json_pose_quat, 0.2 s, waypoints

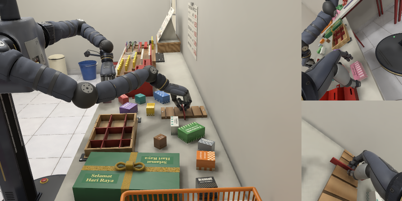R 727 24 31, 21 1 -98, 98 1 21, 3, tips 15 38 125, 24 56 126, 6 56 126, -10 40 66, -21 39 59. L 352 206 66, 0 0 -100, -12 99 0, 79, tips 15 0 125, 23 -94 126, 7 -94 125, -10 -40 66, -22 -39 59. Base. Camera 629 -1097 535, -4 92 -38, 100 2 -4
{"right": {"position": [0.727, 0.024, 0.031], "rotation": [0.073, 0.699, 0.708, 0.077], "gripper": 0.003, "thumb": [0.015, 0.038, 0.125], "index": [0.024, 0.056, 0.126], "middle": [0.006, 0.056, 0.126], "ring": [-0.010, 0.040, 0.066], "little": [-0.021, 0.039, 0.059]}, "left": {"position": [0.352, 0.206, 0.066], "rotation": [0.001, -0.059, 0.998, -0.002], "gripper": 0.079, "thumb": [0.015, 0.000, 0.125], "index": [0.023, -0.094, 0.126], "middle": [0.007, -0.094, 0.125], "ring": [-0.010, -0.040, 0.066], "little": [-0.022, -0.039, 0.059]}, "base": [0.000, 0.000, 0.000]}

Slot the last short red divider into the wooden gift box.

{"right": {"position": [0.724, 0.020, 0.055], "rotation": [0.072, 0.695, 0.711, 0.076], "gripper": 0.000, "thumb": [0.015, 0.042, 0.123], "index": [0.024, 0.053, 0.124], "middle": [0.006, 0.053, 0.124], "ring": [-0.010, 0.040, 0.063], "little": [-0.021, 0.039, 0.057]}}
